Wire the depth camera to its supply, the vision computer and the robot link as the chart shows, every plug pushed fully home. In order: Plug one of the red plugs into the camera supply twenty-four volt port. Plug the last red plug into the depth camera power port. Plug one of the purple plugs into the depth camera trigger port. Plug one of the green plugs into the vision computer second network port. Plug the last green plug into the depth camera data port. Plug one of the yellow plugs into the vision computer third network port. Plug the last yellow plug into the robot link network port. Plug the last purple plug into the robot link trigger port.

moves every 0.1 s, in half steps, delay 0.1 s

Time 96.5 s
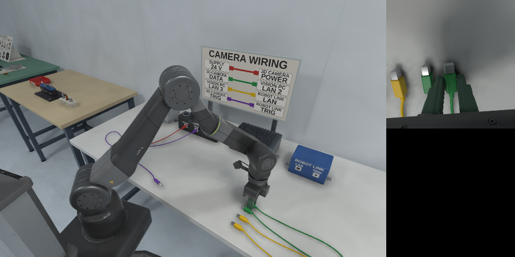C533 R550678391497600496562505578016e486555394

R498502500
R498502500
hold
hold
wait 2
R498502500500500500493
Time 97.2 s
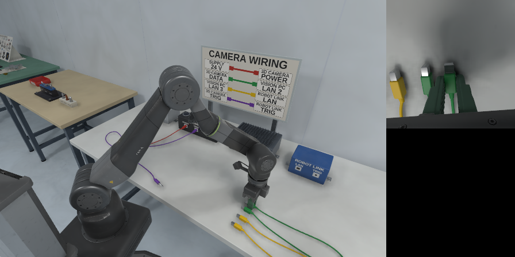C533 R550678391497600496562505578014e486555394

R498502500500500500493
R498502500500500500493
hold
R498492502
R498476504
R498454516500508498500
R497436536500524498500
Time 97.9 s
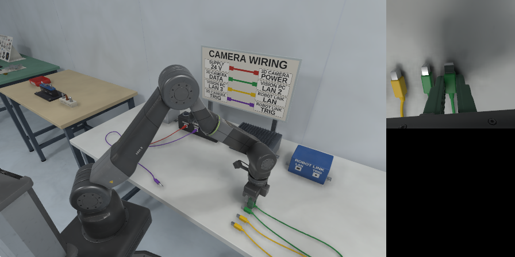C533 R550675392497600496563505578014e483552394

R497436556500540500500
R496448568502554500500
R496464576502562498500
R496476582502564498500
R496486584502564500500
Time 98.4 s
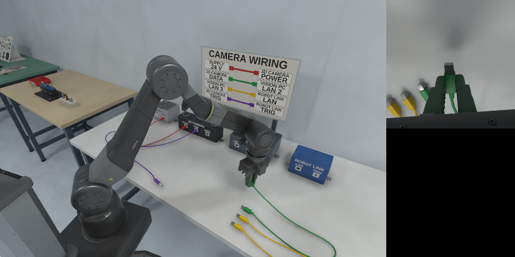C533 R550661409498600499591503542014e476549401

R496494584502564500500
R498500584500564498500
R498504584500564498500
R502508582500564498500
R506514580500564498500
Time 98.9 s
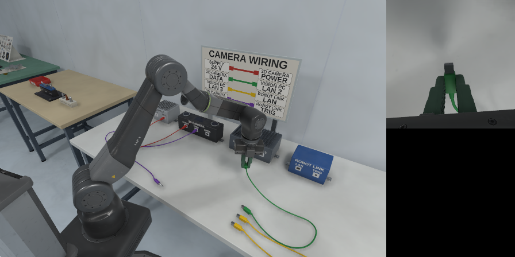C533 R550661433498600500598502482014e476553412

R508518576500558498500
R512520572500548498500
R516520564500532498500
R519520556500516498500
R517516542
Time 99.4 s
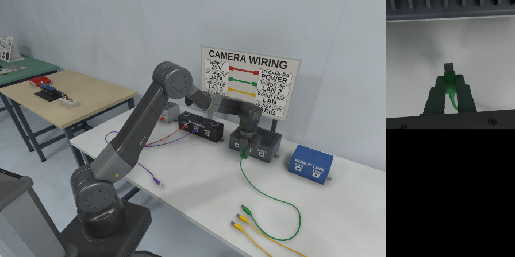C533 R554666453500600500582500442014e480562423

R511510526
R506504512502500500500
R502500504
hold
hold
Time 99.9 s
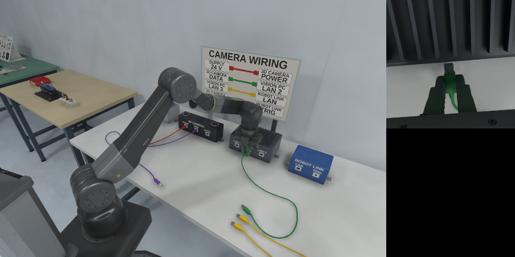C533 R556669458500600500581500441014e482565425

hold
R498500504
R500504508
R502504508500500498500
R502500508
R504496508
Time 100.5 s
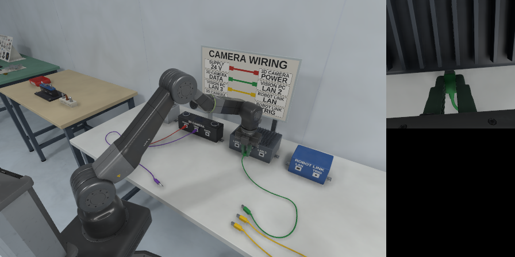C533 R557670460501600500581500442014e482567427

R504498508
R504498508
R504498508
R504498506
R506498508
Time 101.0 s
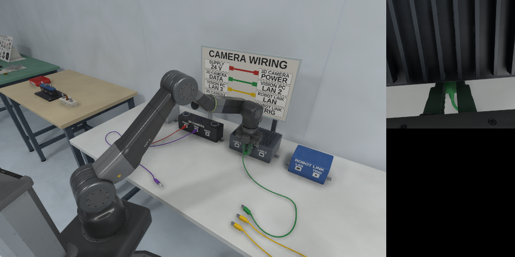C533 R559669462500600500581500442014e483569428

R506502510
R506502510
R508502512502500498500
R510502516
R512502516
